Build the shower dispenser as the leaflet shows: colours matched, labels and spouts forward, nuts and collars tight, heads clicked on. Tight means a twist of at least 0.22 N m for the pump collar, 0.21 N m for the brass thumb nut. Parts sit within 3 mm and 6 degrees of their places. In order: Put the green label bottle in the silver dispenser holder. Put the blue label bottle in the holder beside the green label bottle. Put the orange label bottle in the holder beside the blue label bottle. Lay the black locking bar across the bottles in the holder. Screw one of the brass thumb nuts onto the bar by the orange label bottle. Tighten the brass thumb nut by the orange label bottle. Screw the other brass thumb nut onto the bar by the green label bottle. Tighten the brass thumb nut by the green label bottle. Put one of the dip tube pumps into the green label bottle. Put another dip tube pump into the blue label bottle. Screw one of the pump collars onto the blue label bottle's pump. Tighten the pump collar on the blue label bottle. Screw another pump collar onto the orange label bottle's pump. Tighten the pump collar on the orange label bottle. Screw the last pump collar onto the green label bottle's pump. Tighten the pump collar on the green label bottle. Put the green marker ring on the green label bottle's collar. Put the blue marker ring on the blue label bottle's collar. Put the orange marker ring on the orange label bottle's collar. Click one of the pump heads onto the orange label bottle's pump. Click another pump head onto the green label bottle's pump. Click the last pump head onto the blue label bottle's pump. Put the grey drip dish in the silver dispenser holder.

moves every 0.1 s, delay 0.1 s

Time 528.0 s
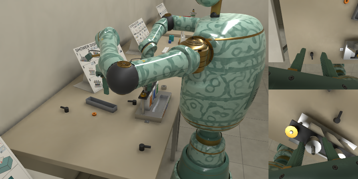C527 R516650542500600500447500585046e548576604 L476621478500600500550500586039e493574409

R500499500500445500500
R500499500500445500500
R500500499500445500500
R501500499500444500500
R501499500500444501500
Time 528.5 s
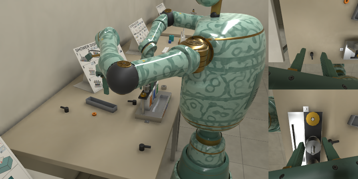C527 R516650542500600500400500498046e547569602 L476621478500600500550500586039e493574409

R500499500501445501500
R500500500501445500500
R501500500500445500500
R501500500500445500500
R501499500501445500500
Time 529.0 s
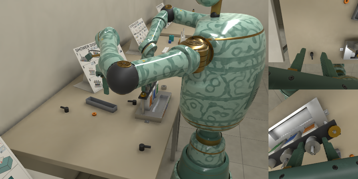C527 R516650542499600500452500412046e546563600 L476621478500600500550500586039e493574409

R500499500501448500460
R500500500500467500460
R500500500500492500460
R500500500500521500490
R500500500500542500490
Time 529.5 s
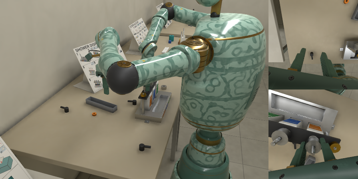C527 R516650542500600500518500402035e546560598 L476621478500600500550500586039e493574409

R500500500500552500490e501512507
R500500500499553500500
R500500500499553500500
R500500499499553500500
R500500499499553500500
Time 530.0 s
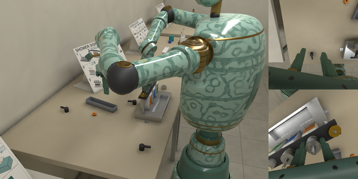C527 R516650542500600500434500425035e546565600 L476621478500600500550500586039e493574409

R500500500499553500500
R500499500499553500500
R500499500499553500500
R500499500499553500500
R500499500500553500500
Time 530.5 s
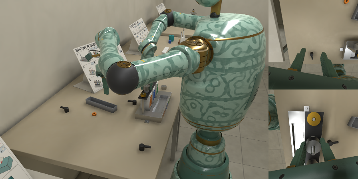C527 R516650542500600500401500514035e547570602 L476621478500600500550500586039e493574409

R500499500500553500500
R500499500499553500500
R500499500499552500500
R500499500499553500500
R500499500499553500500
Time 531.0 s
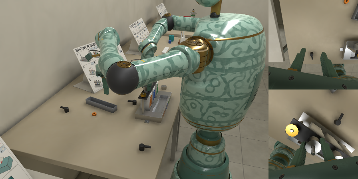C527 R516651542500600500457500590035e548577604 L476621478500600500550500586039e493574409

R500499500499553500500
R500499500499553500500
R500499500499553500500
R500499500499553500500e504519502
R500499500499553501500
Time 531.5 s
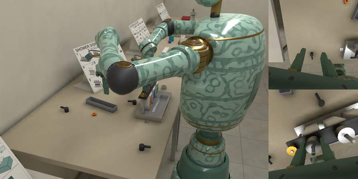C527 R516651542500600501552499585035e549584605 L476621478500600500550500586039e493574409

R500499500499553501500
R499499500499553501500
R499499500499553500500
R499499500499549501500
R499499500499531501500
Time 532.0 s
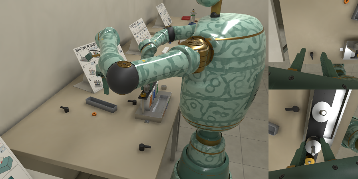C527 R516651542501600501600499503035e551594605 L476621478500600500550500586039e493574409

hold
hold
hold
R500500500500500500500
hold
hold
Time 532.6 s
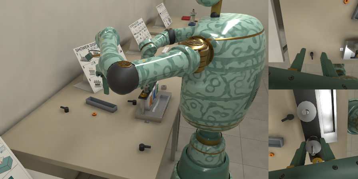C527 R516651542500600500597500475035e551596605 L476621478500600500550500586039e493574409

hold
R500499500500494500515
R499499500500485501511
R500499499500468501500
R501500499501453500500
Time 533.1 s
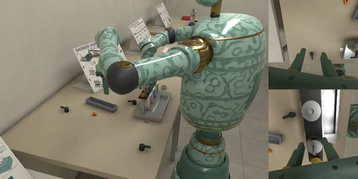C527 R516651542499600500600501490046e551595605 L476621478500600500550500586039e493574409

R501500499501446500500
R501500500500444500500
R501499500500444500500
R501499500501445500500
R501499500501445500500
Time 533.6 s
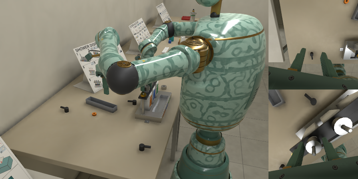C527 R516651542500600500561500579046e549586605 L476621478500600500550500586039e493574409

R501500500500444500500
R501500500500445500500
R501499500500445500500
R500499499500445500500
R500500499500445500500
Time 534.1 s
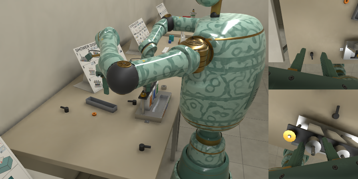C527 R516651542500600500463500593046e548577604 L476621478500600500550500586039e493574409

R501500500500444500500
R501499500500444500500
R500499500500445500500
R500500500500445501500
R500500500500444501500e499491496
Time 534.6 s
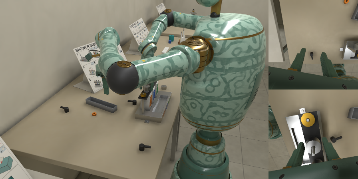C527 R516651542500600500401500515046e547570602 L476621478500600500550500586039e493574409

R501499500501444500500
R501499500501445500500
R501500500500445500500
R501500500500445500500
R500499500501445500500
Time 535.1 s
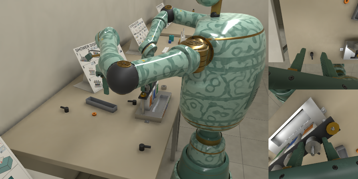C527 R516651542500600500437500423046e546564600 L476621478500600500550500586039e493574409

R500499500501444500500
R501500500500445500500
R501500500500445500500
R500499500501449500460
R500499500501468500460
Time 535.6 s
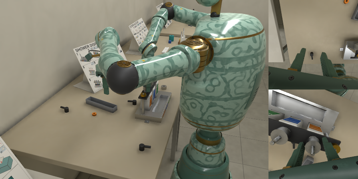C527 R516651542500600500534500406044e546560598 L476621478500600500550500586039e493574409

R501500499500492500465
R501500500500521500500
R501500500500544500500e500509504
R500500500499554500500
R500500500499555500500
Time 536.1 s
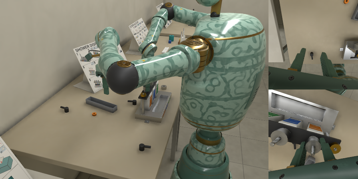C527 R516651542500600500510501401035e546560598 L476621478500600500550500586039e493574409

R500500499499555500500
R500500499499555500500
R500500499499556500500
R500500500499555500500
R500500500499555500500
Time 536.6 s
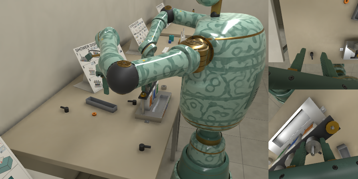C527 R516651542500600501420501441035e546565600 L476621478500600500550500586039e493574409

R500500499499555501500
R500500499499555501500
R500499500499555501500
R500499500499555500500
R500499500500555500500
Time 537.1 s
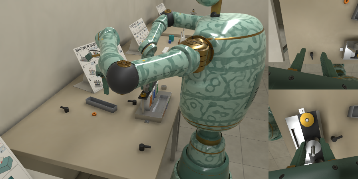C527 R516651542500600500408500538035e547570602 L476621478500600500550500586039e493574409

R500499499500555500500
R500499500500555500500
R500499500499555500500e502517504
R500499500499555500500
R500499500499556500500
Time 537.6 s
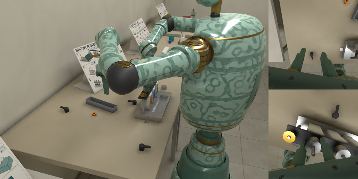C527 R516651542500600501485499599035e548577604 L476621478500600500550500586039e493574409

R500499499499556500500
R499499499499555500500
R499499500499554501500
R499499500499555501500
R499499500499553501500
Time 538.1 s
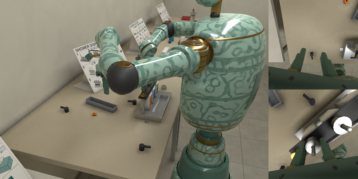C527 R516651542500600501577499563035e549586605 L476621478500600500550500586039e493574409

R499499500498538501500
R499499500499522501500
R499499500499515501500
R499499499500513500500
R500499499500510500500
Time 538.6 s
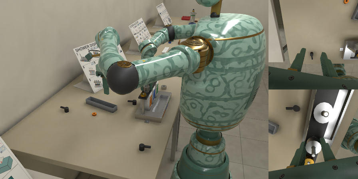C527 R516651542500600500599500514035e550591606 L476621478500600500550500586039e493574409

R499499498499507501500
R499499498499506501500
R500500500500498500500
hold
hold
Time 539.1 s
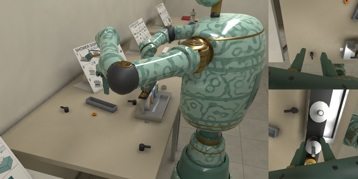C527 R516651542500600500600500507035e550592605 L476621478500600500550500586039e493574409

hold
hold
R500500500501499500514
R500500500501499500511
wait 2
R501499500
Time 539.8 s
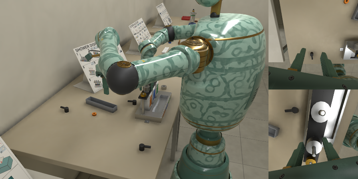C527 R516652542500600501600500508046e550592605 L476621478500600500550500586039e493574409

hold
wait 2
R501486500
R502470500500499500500
R506458504500495500500
R513454511500490500500
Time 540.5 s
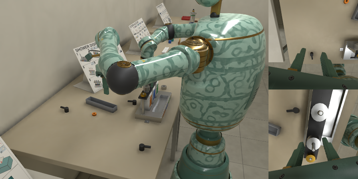C527 R516645542500600501600500509046e550588606 L476621478500600500550500586039e493574409

R525467524500483500500
R535485536500477499512
R540499544501473499500
R540508546501471499500
R537516546501469499500
